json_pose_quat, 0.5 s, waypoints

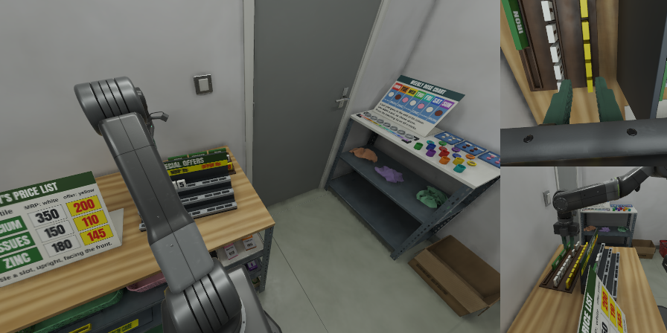R 722 64 214, -1 0 -100, -99 12 1, 26. Base. Camera -90 -34 733, 68 -31 -66, -41 -91 0
{"arm": {"position": [0.722, 0.064, 0.214], "rotation": [0.005, 0.662, -0.749, -0.002], "gripper": 0.026}, "base": [0.000, 0.000, 0.000]}

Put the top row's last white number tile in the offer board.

{"arm": {"position": [0.782, 0.094, 0.108], "rotation": [0.000, 0.663, -0.749, -0.001]}}
